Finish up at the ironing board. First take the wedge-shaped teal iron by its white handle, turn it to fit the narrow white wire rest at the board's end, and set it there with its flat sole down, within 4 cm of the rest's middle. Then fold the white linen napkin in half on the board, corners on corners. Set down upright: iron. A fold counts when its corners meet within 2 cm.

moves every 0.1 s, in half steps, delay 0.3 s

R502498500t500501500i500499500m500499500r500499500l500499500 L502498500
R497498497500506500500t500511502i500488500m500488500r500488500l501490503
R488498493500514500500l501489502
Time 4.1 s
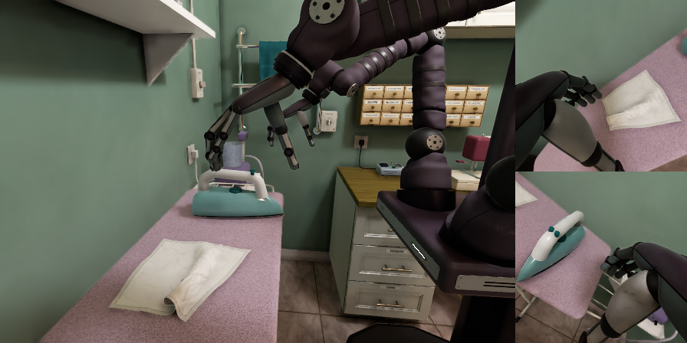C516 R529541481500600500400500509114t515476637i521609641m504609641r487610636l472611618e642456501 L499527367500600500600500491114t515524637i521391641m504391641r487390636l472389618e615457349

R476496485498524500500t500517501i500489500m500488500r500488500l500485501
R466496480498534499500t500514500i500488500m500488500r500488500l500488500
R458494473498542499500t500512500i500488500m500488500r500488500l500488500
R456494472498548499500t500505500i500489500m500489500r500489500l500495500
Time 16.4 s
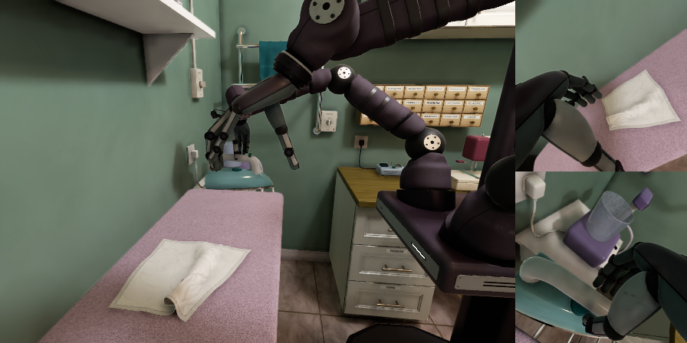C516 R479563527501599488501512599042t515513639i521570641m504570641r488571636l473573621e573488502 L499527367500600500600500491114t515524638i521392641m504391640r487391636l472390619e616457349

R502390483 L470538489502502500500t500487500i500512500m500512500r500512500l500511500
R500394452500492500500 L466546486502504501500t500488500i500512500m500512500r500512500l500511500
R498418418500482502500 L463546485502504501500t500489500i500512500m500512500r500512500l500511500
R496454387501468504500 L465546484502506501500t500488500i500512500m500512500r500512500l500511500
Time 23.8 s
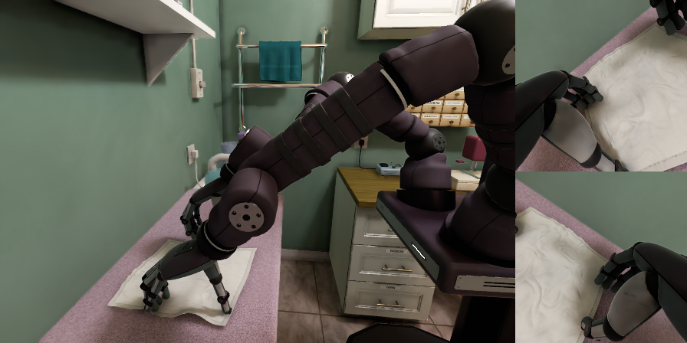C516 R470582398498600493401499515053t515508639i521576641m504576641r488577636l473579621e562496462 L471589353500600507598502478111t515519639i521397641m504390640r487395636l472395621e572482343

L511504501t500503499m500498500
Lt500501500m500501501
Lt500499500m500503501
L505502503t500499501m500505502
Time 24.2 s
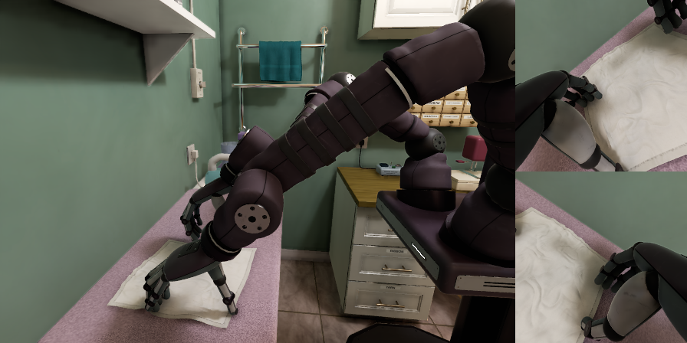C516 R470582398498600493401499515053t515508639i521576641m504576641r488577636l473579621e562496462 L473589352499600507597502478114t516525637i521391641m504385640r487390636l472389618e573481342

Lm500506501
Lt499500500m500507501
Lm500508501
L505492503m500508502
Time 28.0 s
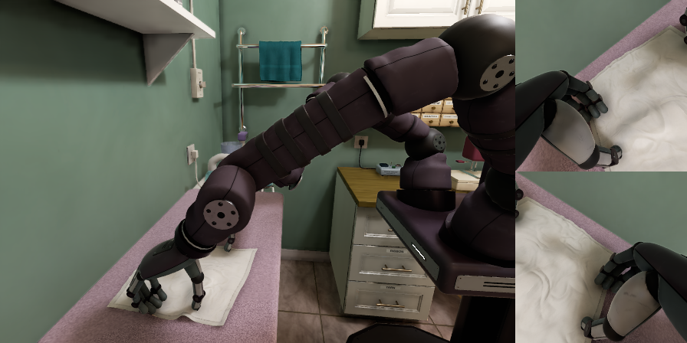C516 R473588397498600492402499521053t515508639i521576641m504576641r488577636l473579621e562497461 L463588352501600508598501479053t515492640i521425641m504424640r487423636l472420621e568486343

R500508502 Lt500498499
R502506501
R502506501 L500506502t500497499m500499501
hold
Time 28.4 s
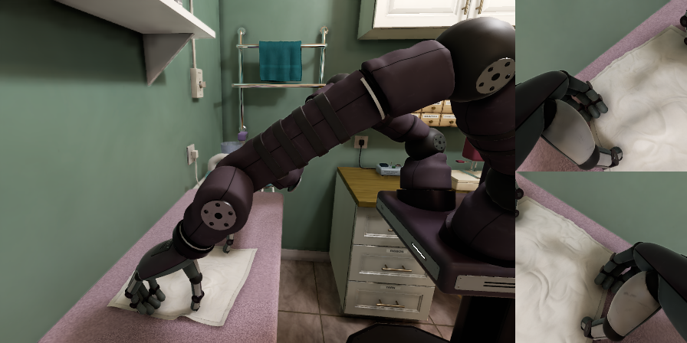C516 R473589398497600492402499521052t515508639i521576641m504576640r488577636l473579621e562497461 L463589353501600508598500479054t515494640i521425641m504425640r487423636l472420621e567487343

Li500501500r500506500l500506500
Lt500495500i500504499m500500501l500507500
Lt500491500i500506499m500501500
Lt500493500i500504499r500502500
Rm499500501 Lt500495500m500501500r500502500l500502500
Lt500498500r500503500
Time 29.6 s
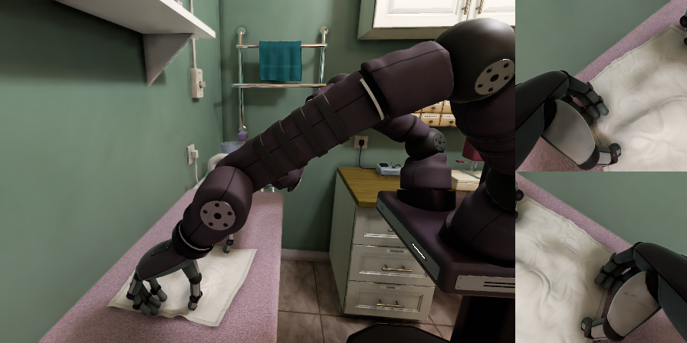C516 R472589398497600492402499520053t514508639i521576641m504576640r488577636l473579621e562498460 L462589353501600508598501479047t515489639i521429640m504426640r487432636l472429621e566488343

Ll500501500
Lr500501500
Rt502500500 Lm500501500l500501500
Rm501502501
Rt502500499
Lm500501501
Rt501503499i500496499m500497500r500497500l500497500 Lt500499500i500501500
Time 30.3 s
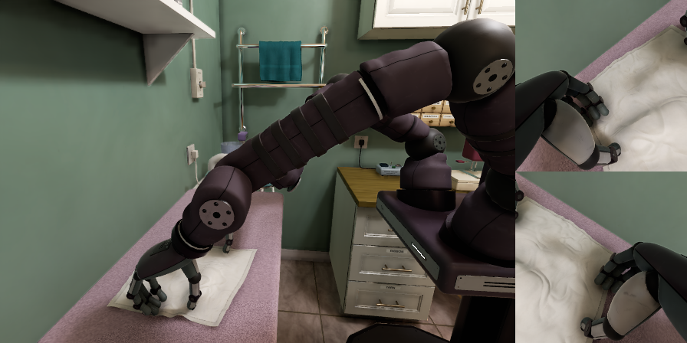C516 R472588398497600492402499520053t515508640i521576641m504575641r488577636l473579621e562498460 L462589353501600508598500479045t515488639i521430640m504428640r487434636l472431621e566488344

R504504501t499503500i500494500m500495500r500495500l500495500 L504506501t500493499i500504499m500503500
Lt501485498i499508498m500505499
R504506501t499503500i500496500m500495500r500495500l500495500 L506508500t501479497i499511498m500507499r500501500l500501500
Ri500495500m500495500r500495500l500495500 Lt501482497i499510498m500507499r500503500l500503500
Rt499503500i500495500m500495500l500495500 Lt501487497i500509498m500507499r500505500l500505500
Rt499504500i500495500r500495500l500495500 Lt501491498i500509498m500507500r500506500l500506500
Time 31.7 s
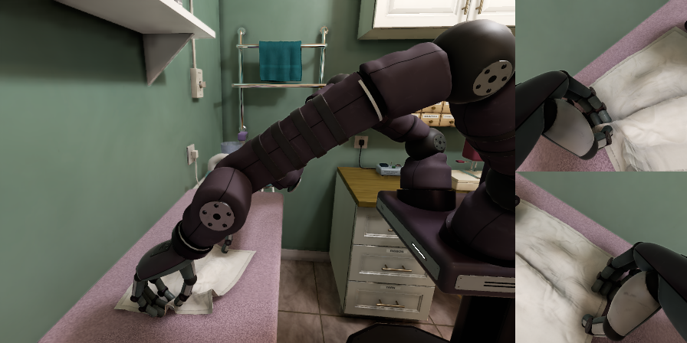C516 R472589397497600492402499521033t515513639i521559641m505563640r488561636l473562621e562498460 L462589353501600508598500479003t516463636i521447638m504444638r487446636l472443621e566488344

R504508501i500495500m500496500r500496500l500494500 L508508498i500508498
R504508501i500499499m500496500r500496500l500494500 Lt501489497m500505499r500502500
Rm500495500r500496500l500494500 Li499509497l500501500
Rm500496500r500496500l500494500 L506508500t501488497m501505499r500502500l500502500
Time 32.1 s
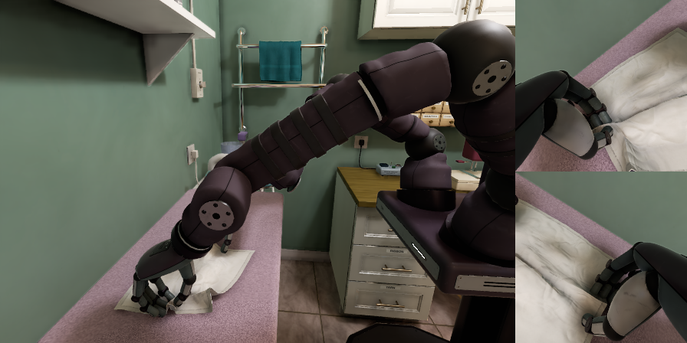C516 R472589398497600492402499521029t516512639i521554641m504558640r488556636l473554621e562498460 L462589353501600508598501479001t516463637i520448639m504446639r487449636l472447621e566488344

Rm500496500r500496500l500495500 Lt501488496i499510496
Ri500501500m500496500r500495500 Li499510497m501505498
Ri500501501m500496501r500495500 Lt501488496m500506498r500502499l500501500
Rm500496501r500495500 L506508500i499511496
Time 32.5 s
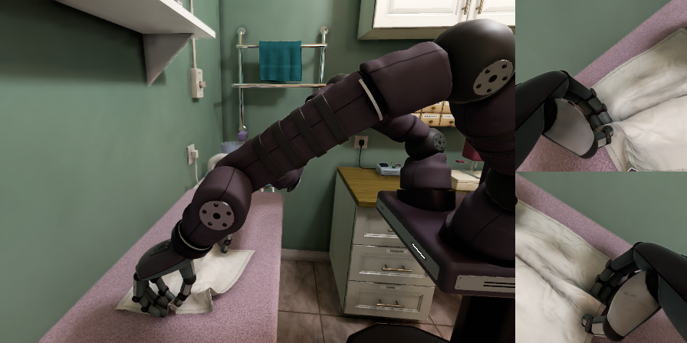C516 R472589398497600492402499521025t516513639i521553640m504553640r488551636l473547621e562498460 L462589353501600508598501479000t516462637i521448639m504447640r487450636l472448621e566488344

Rm500496500r500495500 Lt501487496l500501500
Rm500496501 Li499511496l500501500
Rm500496501 Lr500501500
Rm500496501 L506508500t501486495m500506498l500501500
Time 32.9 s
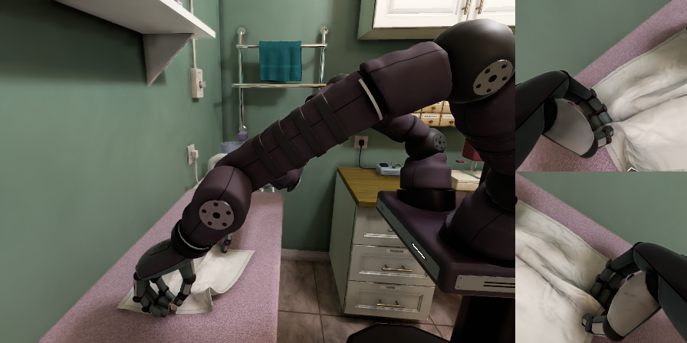C516 R472589398497600492402499521024t516513639i521554641m504548640r488546636l473545621e562498460 L462589353501600508598501479000t516463637i521448640m504447640r487452636l472449621e566488344

R504506501t500512500i499496499m500500499r500502500l500502500 Li499512496r500502500
Rt500520498i499491497m500499499
Rt501528495i499488495m500497498r500501500
Rt501524494i499489496m500495498r500498500l500499500 L506508500t501485495m501506497l500501500
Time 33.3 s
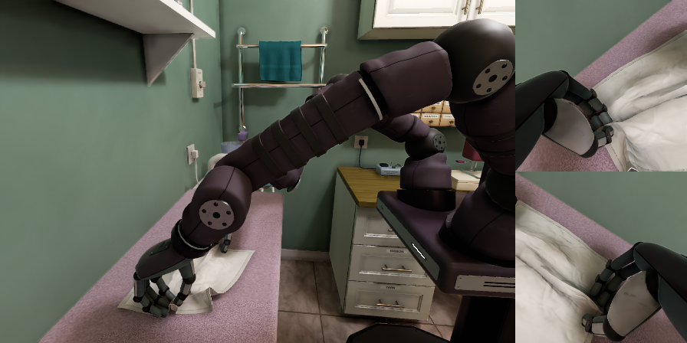C516 R472589398497600492402499521021t516512639i521554641m504543640r488542636l473545621e562498460 L462589353501600508598501479000t516463638i521448640m504448640r487452636l472450621e566488344

Rt501517496i499492498m501493498r500498500
hold
R503506503t501517495i499492497
R503508503t501519495i499491497
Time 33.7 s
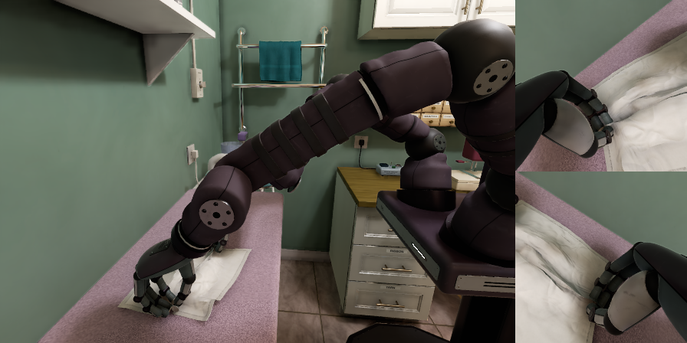C516 R472589397497600492402499520001t516528638i520545638m504543639r488544636l473546621e562498460 L462588353501600508598501479000t516463638i521449640m504448640r487454636l472451621e566488344

L506508500
hold
Rt501520494i499491496
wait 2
R509494502 L512494499
R515478500 L518478498
R522454498 L524454496i498512495r500501500
R530430495 L530430497
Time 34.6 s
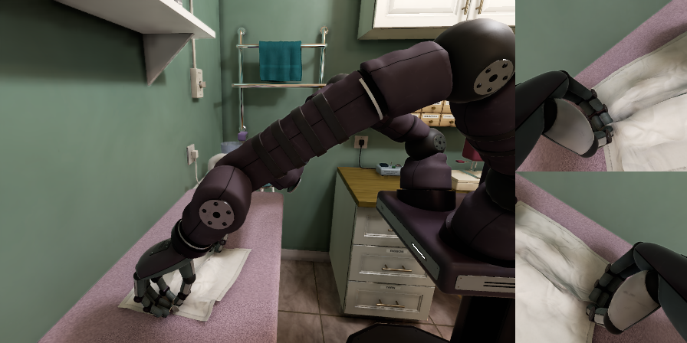C516 R472589397497600492402499521000t515527639i520544639m505541640r488542636l473545621e562498460 L462588353501600508598500479000t516463638i521449641m504448640r487454636l472452621e566488344

R533416494 L534416498t501484495m500506498
R537414493 L538416497
R543418491 L542418494
R545420491 L546422493t501484494i499513494r500501500l500501500
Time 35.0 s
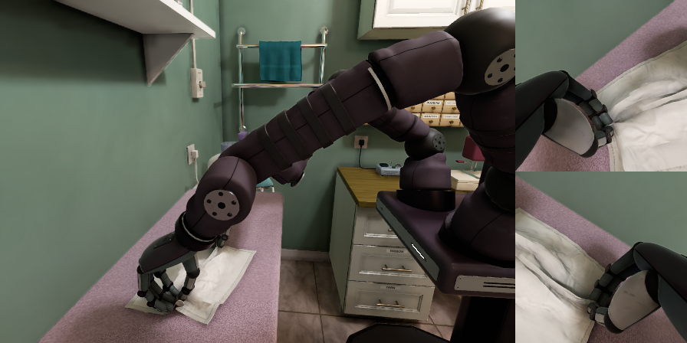C516 R475582397497600492402499521000t515529639i520544639m505541640r488542636l473545621e565492462 L466582352502600508598500479000t516463638i520449641m504449640r487455636l472452621e572482343

R551422491 L551424491i499514494m500507497
R552426493 L551426491
R549436492e528466512 L548436492
R540448494e521476509 L540448494t501483494
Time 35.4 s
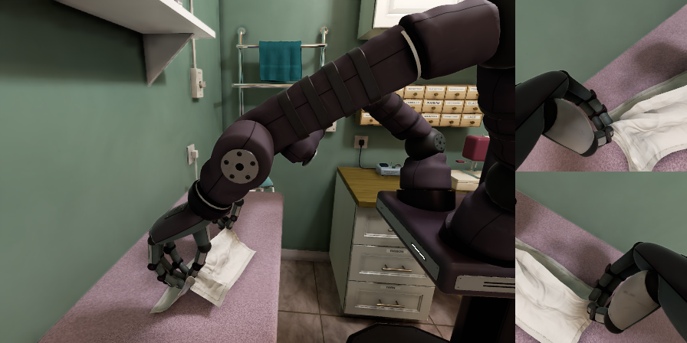C516 R481571395497600492402499521000t515529639i520544639m505541640r488542636l473545621e569486463 L471571351502600508598500479000t516463638i520448641m504449641r487455636l472452621e578476343

R526468496e510488506 L526466498l500501500
hold
hold
hold
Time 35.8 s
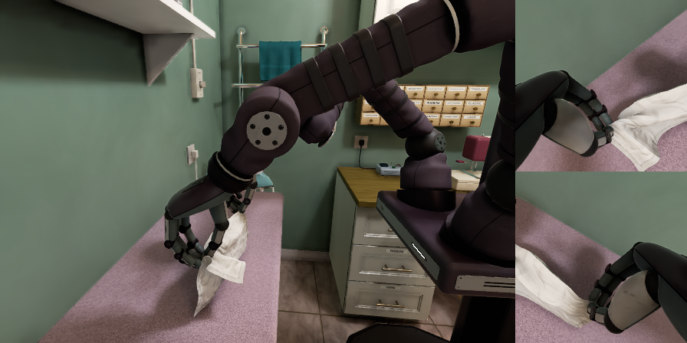C516 R489559394497600492402499521000t515529639i520544639m505541640r488542636l473545621e575479465 L479559349502600508598500479000t516463638i520449641m504449641r487456636l472453621e589469342

hold
hold
hold
hold
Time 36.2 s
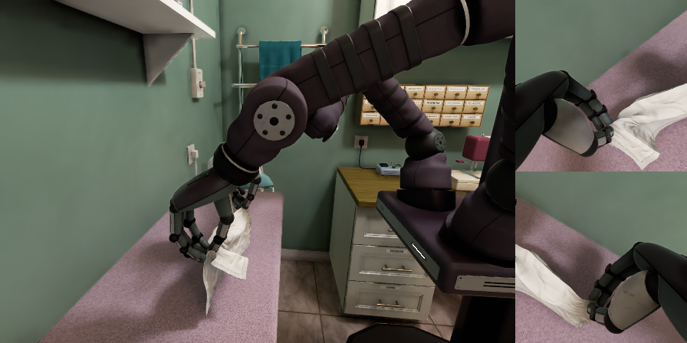C516 R489558393497600492402499521000t515529639i520544639m505541640r488542636l473545621e575479465 L480558349502600508598500479000t516463638i520449641m504449641r487456636l472454621e589469342

hold
hold
hold
hold
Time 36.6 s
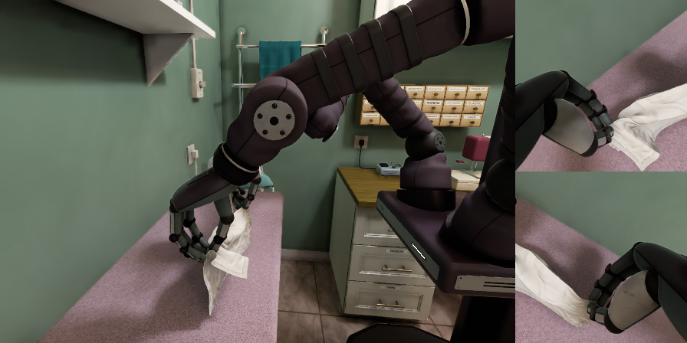C516 R489558393497600492402499521000t515529639i520544639m505541640r488542636l473545621e575479465 L480558349502600508598500479000t516463638i520449641m504449641r487456636l472454621e589469342

hold
hold
hold
R493508504500500498500 L493510504500500498500
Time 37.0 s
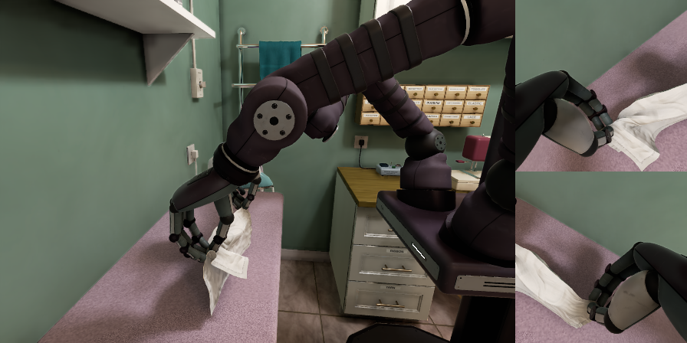C516 R489558393497600492402499521000t515529639i520544639m505541640r488542636l473545621e575479465 L480558349502600508598500479000t516463638i520449641m504449641r487456636l472454621e589469342

R481522507499500496500 L481522507499500496500
R466540511498500490500 L465540509498500492500
R452552514497500488500 L452552512497500488500
R444558516497500486500 L444558514497500486500
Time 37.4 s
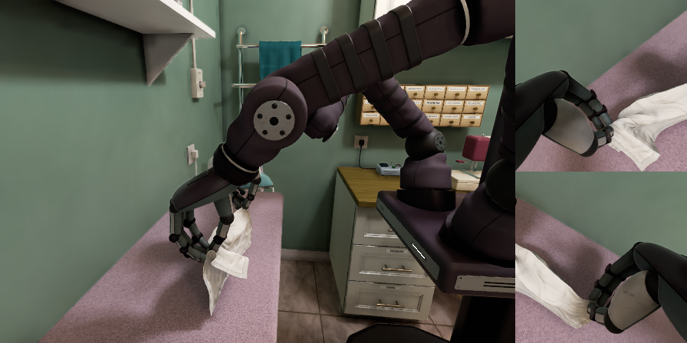C516 R489559394498600492402499521000t515529639i520544639m505541640r488542636l473545621e574480465 L479559349502600508598499479000t516463638i520449641m504449641r487456636l472454621e588470343

R440560517497502486500 L440560515496500484500
R438558516497502486500 L438558516496500484500
R436556516496500484500 L436556516497500486500
R434554517496500484500 L434552517497500486500
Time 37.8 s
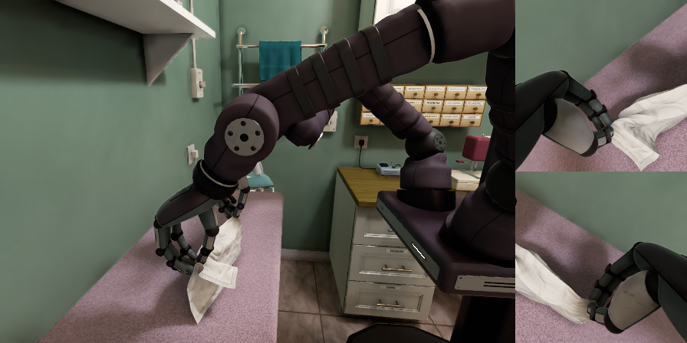C516 R483566395503600491402505520000t515529639i520544639m505541640r488542636l473545621e569485464 L473566351508599507598494479000t516463638i520449641m504449641r487456636l472454621e579475344

R432550517497500486500 L432550517497500486500
R430548518497500486500 L430548518497500486500
R428544518497500486500 L430546518497500486500
R436538516497500488500 L438538516497500488500
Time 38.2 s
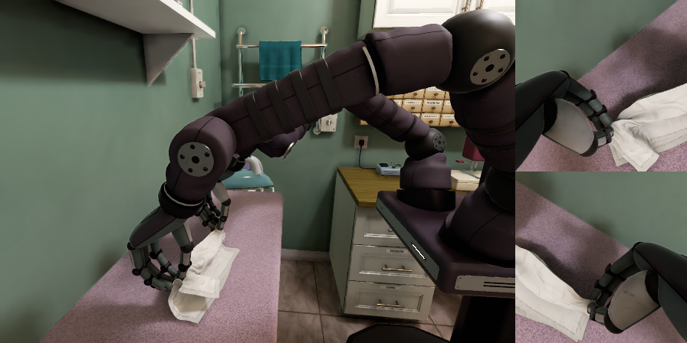C516 R473575397512599489403514521000t515529639i520544639m505541640r488542636l473545621e562497461 L463575353516599505597485479000t516463638i520449641m504449641r487456636l472454621e566486347

R450532515498500490500 L450530515498500490500
R472520511 L471518507
L487506505
R500500506
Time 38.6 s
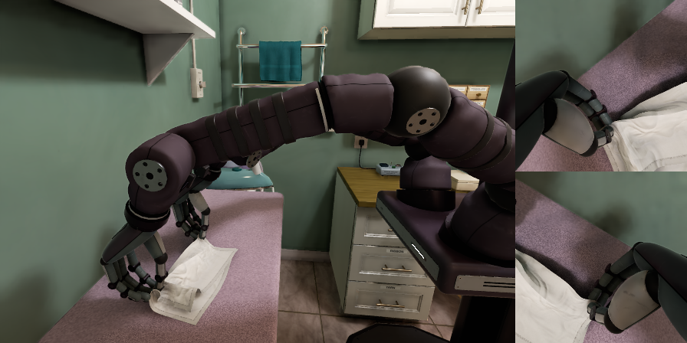C516 R462583399520597487405522520000t515529639i520544639m505541640r488542636l473545621e556514453 L452583355524597504595477479000t516463638i520449641m504449641r487456636l472454621e553503353

L502496501498500500500
hold
hold
L504498501500504498500
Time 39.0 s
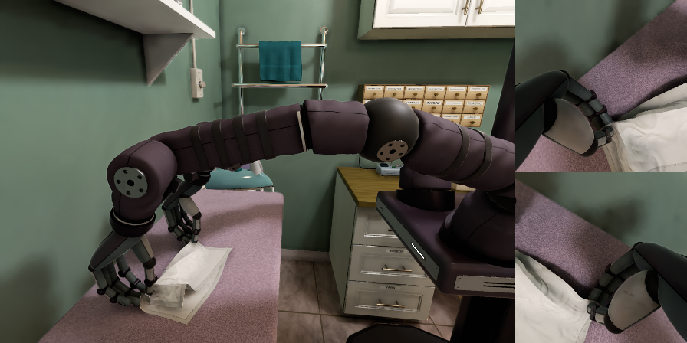C516 R458585400522597487405525520000t515529639i520544639m505541640r488542636l473545621e556523446 L448585356527596503595474480000t516463638i520449641m504449641r487456636l472454621e549511356

L507498502499510496500
L509500502499518494500
L511502501496522493500
L512502499496526491500
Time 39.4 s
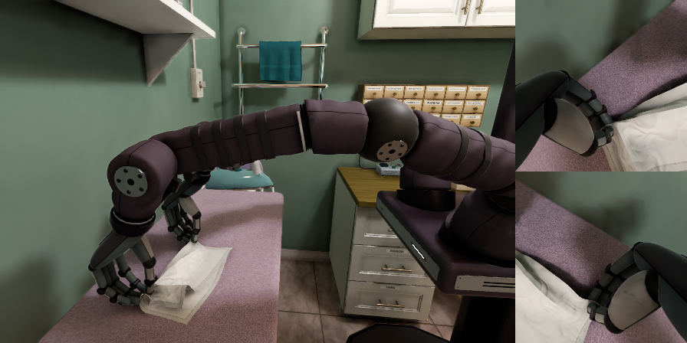C516 R458585400522597487405524520000t515529639i520544639m505541640r488542636l473545621e556523446 L448585356527596502594474479000t516463638i520449641m504449641r487456636l472454621e548512357

R505498503 L513500501496528491500
L511498503498526492500e476574537
L513500501499520494500e480564534
L512502499499512496500e489544523
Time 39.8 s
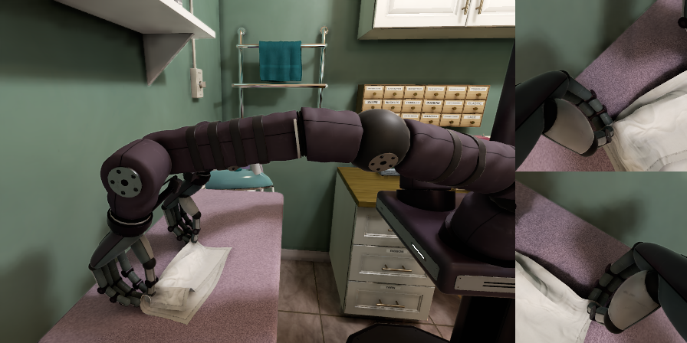C516 R458585400522597487405524520000t515529639i520544639m505541640r488542636l473545621e556523446 L449586356531595498591470470000t516463638i520449641m504449641r487456636l472454621e546516358

Le491526513
L509498502500502498500
hold
hold
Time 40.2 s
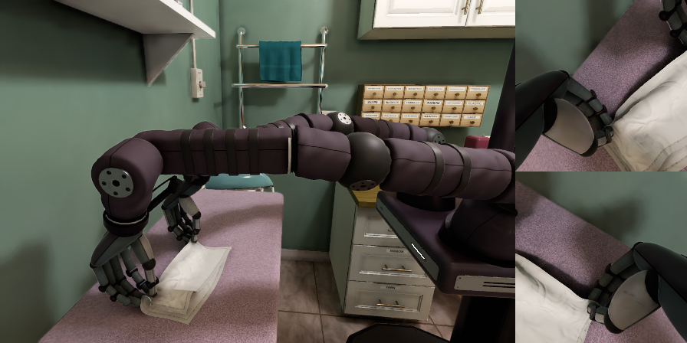C516 R458585400522597487405524520000t515529639i520544639m505541640r488542636l473545621e556523446 L450586355534594493585466459000t516463638i520449641m504449641r487456636l472454621e543527364

hold
hold
Rt502516496i500493497m500497498r500502500l500501500 Lt501486495i499512495m500505497r500499500l500498500
Rt501508498i501502499m499505499r499508501l499507500 Lt500496498i500504497m500500498r500493500l500493500
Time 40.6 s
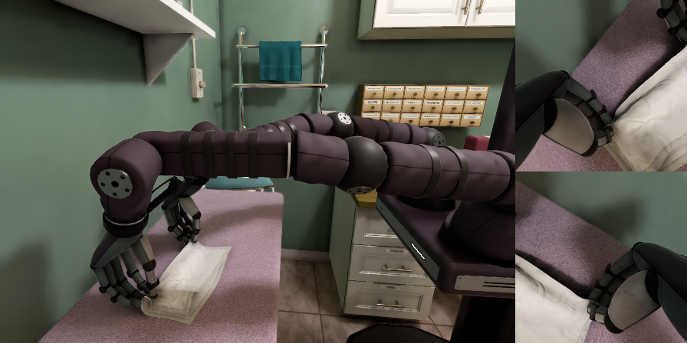C516 R458585400522597487405524520000t515529639i520544639m505541640r488542636l473545621e556523446 L450586355534594493585466459000t516463638i520449641m504449641r487456636l472454621e543527364

Rt500499500i501511500m499515500r500513500l499515500 L507498502t499508500i501496499m500494499r500487500l500491500
Rt500494501i500514501m500515500r501510499l500512500 Lt499512501i501492499m501492500r500487500l500487500
Ri500513501m500513501r500510500 Lt499514502i500491501m500492501r500491500l500490500
Ri500506501m500506501l501505500 Lt500507501i500495501m500496501
Lm500499500
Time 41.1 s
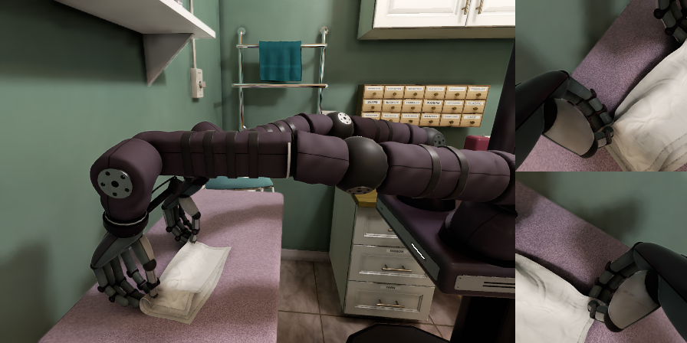C516 R458585400522597487405524520004t515532638i521550639m504551639r487552636l472555621e556523446 L450586355534594492584466459004t515466638i521447640m504446640r487446636l472446621e543527364

Lt500499500i500501500
R505494503t500489500i500511500m500511500r500512500l500512500 L507494502t500511500i500489500m500489500r500488500l500490500
R503488503t500483500i500517500m500517500r501512500l500514500 L505490505t500517500i500483500m500483500r500483500l500485500
R502482501r501512500 L505482503r501487500l500485500e499498490
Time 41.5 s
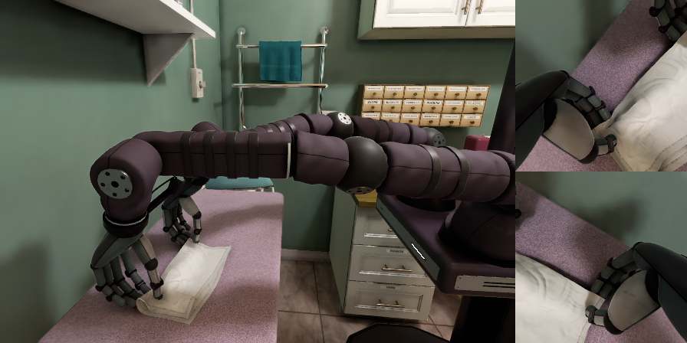C516 R458585400522597487405524520020t515525640i521560641m504560641r487559636l473562621e556523446 L450586355534594493584466459021t515476639i521440641m504440641r487440636l472438621e543527364

R502476500r500509500l500508499 L504478507500502500500r500493500l500491500e499502488
R504474499e506526474 L504474509
R504474501e502526477 L505474505r500498500e500504492
R505466505e504524476 L504464499500498500500e500500492
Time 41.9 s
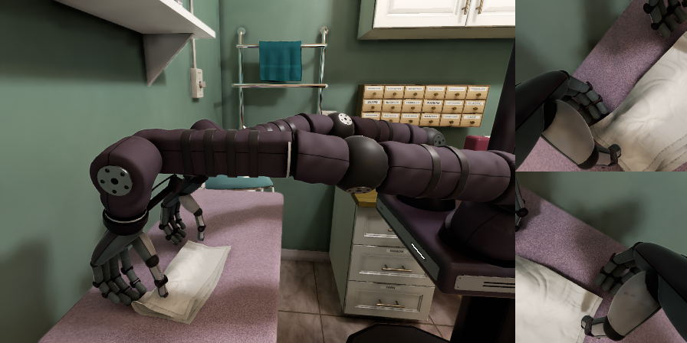C516 R457583400522597487405524520053t515508640i521576641m504576641r488574636l473577621e556525444 L450584355534594492584466459053t515492639i521424641m504424641r488425636l472421621e543527363

R505456511e501512487 L503450497500496502500e500496494
R506444509500500502500e496494509 L503438497501496504500
R508436508501500504500e487474540 L503432495501496506500e509496452
R512440507501500506500 L508440492502494508500e526504399
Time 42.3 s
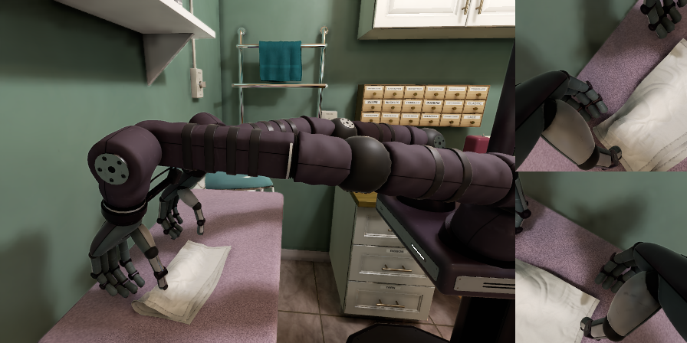C516 R457578400522597487405524520054t515508640i521576641m504577641r487577636l473580620e558528440 L450579356534594493585466459054t515493639i521424641m504424641r488423636l472420621e544526362

R520448507502500508500 L517450487503492512500e535508361
R527460510502500508500 L524450480503490514500e546504363
R533462510502500510500 L529456482503492514500
R538462513502500510500 L533458485503492514500
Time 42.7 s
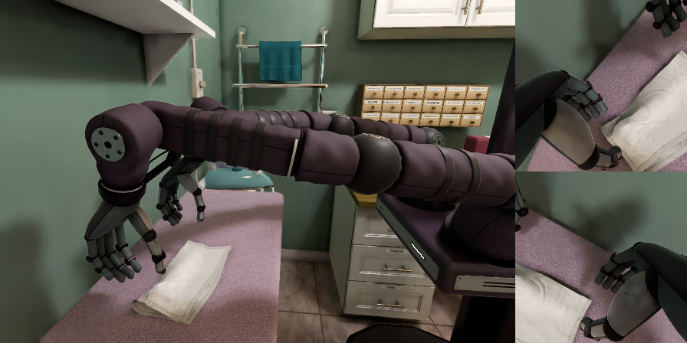C516 R457569401519597487405521521054t515508640i521576641m504577641r487577636l473580620e555522449 L450571354531595495587469461054t515493639i521424641m504424641r488423636l472420621e547525350

R553460515503500512500 L545458472506488517500
R571460519504500516500 L562458458508484523500
R590456523504500517500 L577454446509482527500e611490361
R601456526505500519500 L586454441509480529500e625492367
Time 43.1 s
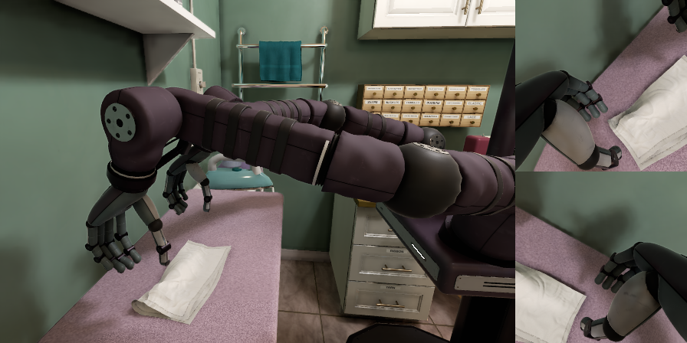C516 R461564402514598489404516521054t515508640i521576641m504577641r487577636l473580620e554516461 L453565352524597497590476464054t515493639i521424641m504424641r488423636l472420621e552525336

R597460525504500517500 L581458446509482527500
R584466522504498516500 L569464456508484523500
R557478514502498510500 L548476471506490515500
R531488509
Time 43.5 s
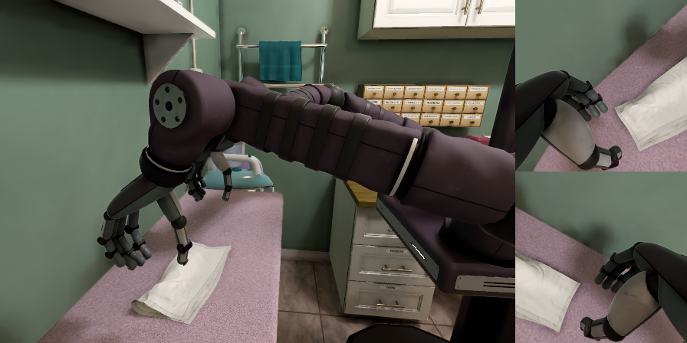C516 R474557406504600491403506522054t515508640i521576641m504577641r487577636l473580620e558504478 L464558343510599503596491473054t515493639i521424641m504424641r488423636l472420621e569522315

hold
R505498503
L503496503
hold
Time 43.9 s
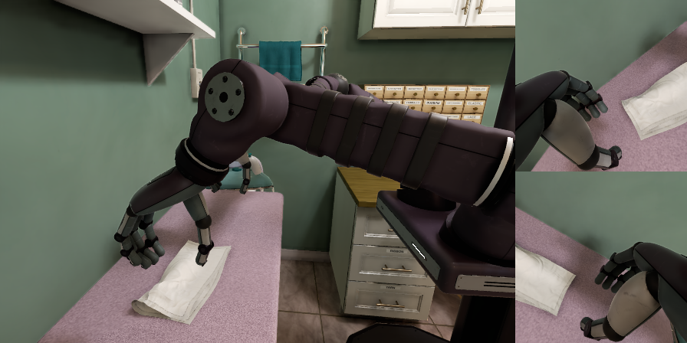C516 R482554408498600493402500521054t515508640i521576641m504577641r487577636l473580620e562496486 L470555338501600506598500479054t515493639i521424641m504424641r488423636l472420621e583521304

hold
L502498501
L502498501
hold
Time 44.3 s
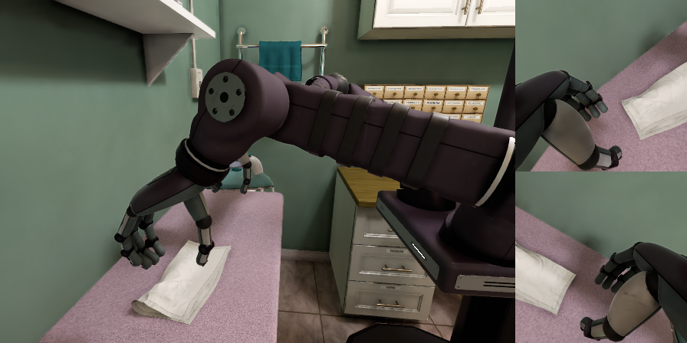C516 R483554408499600493402500521054t515508640i521576641m504577641r487577636l473580620e563496487 L470555338501600507598500479054t515493639i521424641m504424641r488423636l472420621e583521304

hold
hold
hold
hold
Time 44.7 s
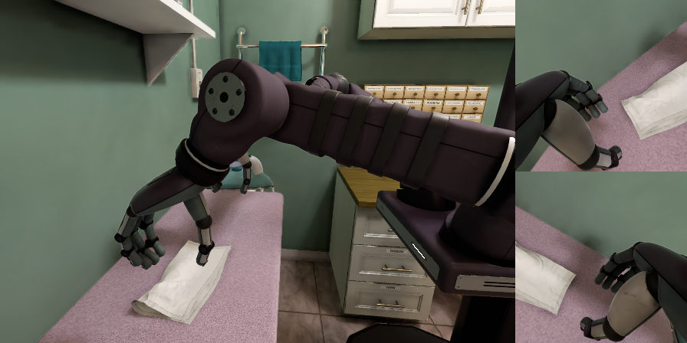C516 R483554408499600493402500521054t515508640i521576641m504577641r487577636l473580620e563496487 L470555338501600507598500479054t515493639i521424641m504424641r488423636l472420621e583521304

hold
hold
hold
hold
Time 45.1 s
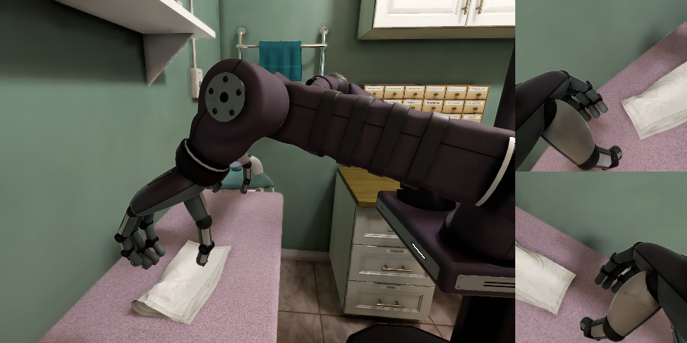C516 R483554408499600493402500521054t515508640i521576641m504577641r487577636l473580620e563496487 L471555338501600507598500479054t515493639i521424641m504424641r488423636l472420621e583521304

done
